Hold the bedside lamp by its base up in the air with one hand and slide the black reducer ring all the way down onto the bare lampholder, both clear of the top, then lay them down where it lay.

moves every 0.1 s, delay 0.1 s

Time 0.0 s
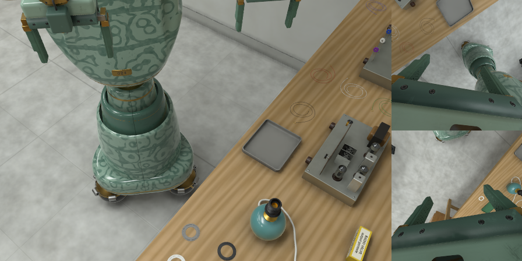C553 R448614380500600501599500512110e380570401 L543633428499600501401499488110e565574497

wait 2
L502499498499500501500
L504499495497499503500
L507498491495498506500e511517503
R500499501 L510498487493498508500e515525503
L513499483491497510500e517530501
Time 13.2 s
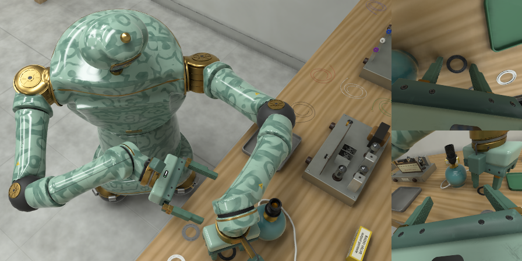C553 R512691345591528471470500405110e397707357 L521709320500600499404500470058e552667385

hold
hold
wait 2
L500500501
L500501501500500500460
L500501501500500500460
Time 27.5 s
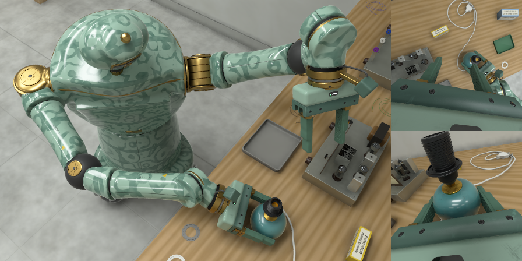C553 R551701333591529471469500405083e432699368 L565645350513588454404499471062e573650422

hold
hold
hold
R498499501
R489496504
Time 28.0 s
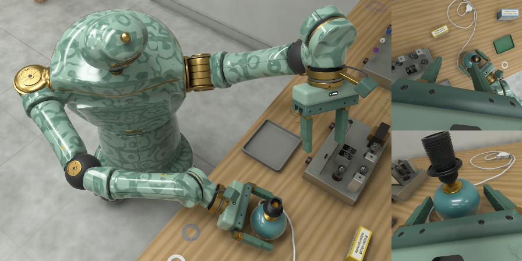C553 R551701333591529471469500405110e432699367 L565645350513588454404499471062e573650422

R478494507
R468490510
R463487512
R462482513
R465479512
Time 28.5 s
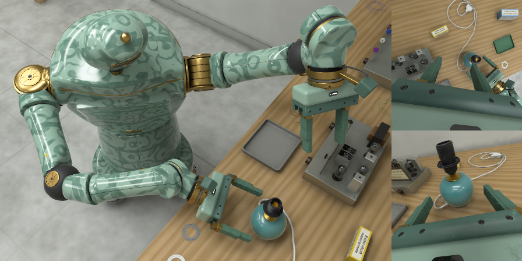C553 R535696338591528470469500405110e416701360 L565645350513588454404499471062e573650422

R471477510
R477478507
R484481505
R489486504
R494493503
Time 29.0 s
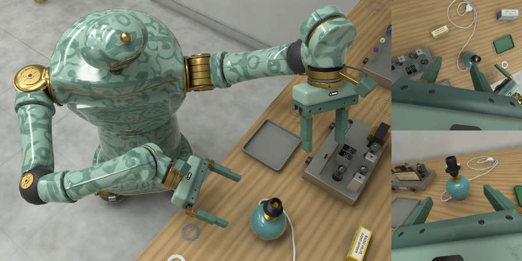C553 R525686341591528470469500405110e407697356 L565645350513588454404499471062e573650422

hold
hold
hold
hold
hold
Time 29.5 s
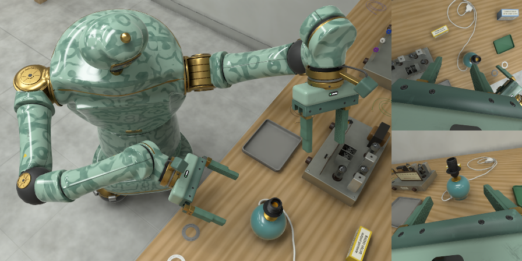C553 R524686342591529471469500405110e406696356 L565645350513588454404499471062e573650422

hold
hold
hold
hold
hold
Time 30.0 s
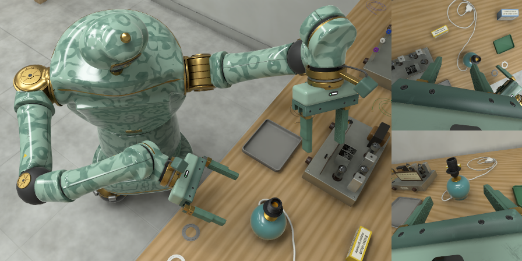C553 R524686342591529471469500405110e406696356 L565645350513588454404499471062e573650422

done
